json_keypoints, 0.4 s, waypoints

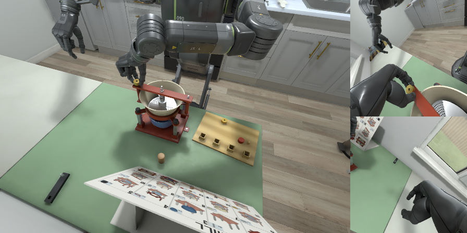R 414 -374 231, 0 0 -100, 100 -1 0, 16, tips 15 25 124, 15 69 125, 7 44 74, -10 40 66, -21 39 60. L 459 -87 205, 0 -3 -100, 34 94 -3, 16, tips 15 -26 124, 24 -55 125, 6 -59 125, -10 -43 56, -22 -42 51. Base. Camera 866 191 562, -62 -19 -76, -32 95 3
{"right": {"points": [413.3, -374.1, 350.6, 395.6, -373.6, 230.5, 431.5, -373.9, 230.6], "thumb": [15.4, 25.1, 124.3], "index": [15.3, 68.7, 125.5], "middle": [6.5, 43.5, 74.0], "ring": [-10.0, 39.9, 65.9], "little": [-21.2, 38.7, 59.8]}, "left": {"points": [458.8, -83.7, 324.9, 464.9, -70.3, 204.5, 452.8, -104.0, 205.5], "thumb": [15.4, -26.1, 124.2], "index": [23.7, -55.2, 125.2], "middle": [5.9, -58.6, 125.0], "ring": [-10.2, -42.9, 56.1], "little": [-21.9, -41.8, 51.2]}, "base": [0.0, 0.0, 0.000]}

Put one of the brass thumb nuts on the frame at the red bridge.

{"right": {"points": [413.3, -374.7, 350.3, 395.6, -374.1, 230.3, 431.7, -374.5, 230.4], "thumb": [15.3, 25.3, 124.3], "index": [15.7, 68.5, 125.3], "middle": [6.5, 43.7, 73.5], "ring": [-10.0, 39.9, 65.8], "little": [-20.9, 38.6, 59.9]}, "left": {"points": [460.0, -81.2, 324.2, 466.2, -78.6, 204.0, 448.1, -89.2, 204.6], "thumb": [15.4, -41.8, 120.2], "index": [22.5, -50.2, 123.6], "middle": [5.5, -47.9, 120.0], "ring": [-10.2, -42.5, 56.0], "little": [-21.4, -41.5, 51.1]}, "base": [0.1, 0.0, 0.000]}
